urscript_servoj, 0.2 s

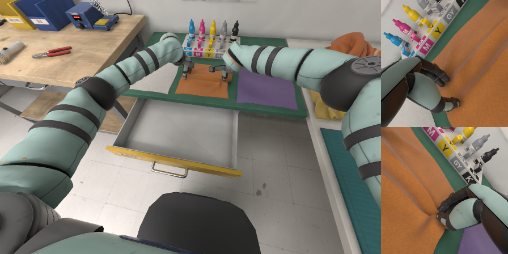R joints 105 27 -100 56 -123 57 -130, 720 -43 813, 0 0 -100, 100 0 0, 0, tips 14 41 101, 18 51 105, 4 50 105. L joints 84 37 -58 59 75 -68 50, 736 142 818, 0 0 -100, -98 17 0, 34, tips 13 -16 104, 18 -62 106, 3 -63 105. Torso joints 151. Base. Head 10 46. Camera 199 15 1244, 48 12 -87, 17 -98 -4
servoj([1.8405, 0.4787, -1.7390, 0.9712, -2.1434, 1.0032, -2.2766]) # right
rq_move(255) # right
set_thumb([0.014, 0.041, 0.101]) # right
set_index([0.018, 0.051, 0.105]) # right
set_middle([0.004, 0.050, 0.105]) # right
servoj([1.4666, 0.6502, -1.0088, 1.0231, 1.3044, -1.1855, 0.8693]) # left
rq_move(148) # left
set_thumb([0.013, -0.016, 0.104]) # left
set_index([0.018, -0.062, 0.106]) # left
set_middle([0.003, -0.063, 0.105]) # left
set_torso([0.151])
set_base([0.000, 0.000, 0.0000])
set_head([0.1751, 0.8018])

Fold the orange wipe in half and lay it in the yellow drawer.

servoj([1.8369, 0.4748, -1.7388, 0.9643, -2.1417, 1.0012, -2.2791]) # right
set_thumb([0.015, 0.056, 0.093]) # right
set_index([0.017, 0.036, 0.098]) # right
set_middle([0.004, 0.041, 0.101]) # right
servoj([1.4706, 0.6467, -1.0078, 1.0168, 1.3065, -1.1878, 0.8672]) # left
rq_move(91) # left
set_thumb([0.013, -0.007, 0.105]) # left
set_index([0.018, -0.071, 0.106]) # left
set_middle([0.003, -0.072, 0.106]) # left
